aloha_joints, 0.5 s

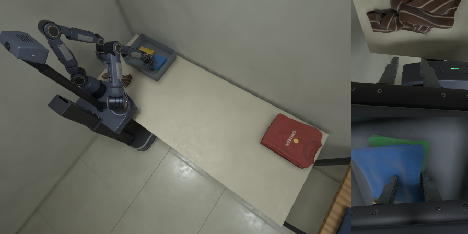R joints -37 69 -33 90 20 16 95, 559 -54 67, 31 0 -95, -95 0 -31, 44. L joints -27 22 -29 122 -10 62 8, 277 216 226, -41 0 -91, 0 -100 0, 40. Torso joints 589. Base. Camera -4 -892 1341, 18 27 -94, 56 -82 -13
[-0.466, 0.388, -0.505, 2.138, -0.173, 1.085, 0.142, 0.36, -0.649, 1.213, -0.581, 1.573, 0.341, 0.282, 1.658, 0.40, 0.589, 0.000, 0.000, 0.000]

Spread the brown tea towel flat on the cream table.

[-0.465, 0.388, -0.505, 2.138, -0.174, 1.085, 0.142, 0.36, -0.636, 1.177, -0.604, 1.442, 0.310, 0.659, 1.670, 0.40, 0.589, 0.000, 0.000, 0.000]
